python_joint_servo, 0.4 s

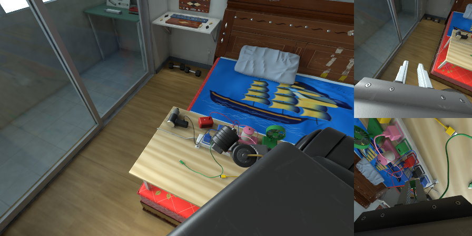R joints -9 51 -32 122 41 -92 -7, 363 -484 935, 29 -49 -82, -13 83 -54, 14. L joints 97 70 -116 117 -20 -13 78, 573 327 1147, 65 -44 -62, -66 -72 -19, 25. Torso joints 907. Base. Head -35 48. Camera 115 -45 1601, 55 -38 -74, -57 -82 0
right.servo_j([-0.160, 0.891, -0.558, 2.135, 0.712, -1.611, -0.123])
right.gripper.move(0.014)
left.servo_j([1.697, 1.220, -2.020, 2.040, -0.345, -0.227, 1.368])
left.gripper.move(0.025)
torso.move(0.907)
base.move(0.000, 0.000, 0.000)
head.move(-0.611, 0.837)

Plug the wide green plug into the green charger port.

right.servo_j([-0.215, 0.910, -0.533, 2.144, 0.875, -1.582, 0.303])
right.gripper.move(0.007)
